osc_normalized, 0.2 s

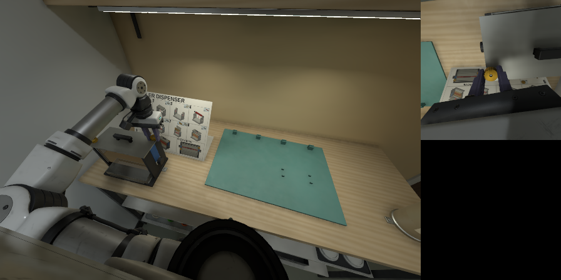R 594 351 186, -1 0 -100, -14 99 0, 26. Base. Head 14 46. Camera 248 19 604, 67 17 -72, 24 -97 0

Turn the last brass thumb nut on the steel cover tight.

[0.001, -0.003, 0.000, 0.000, 0.000, 0.000, 0.25, 0.000, 0.000, 0.000, 0.000, 0.000]
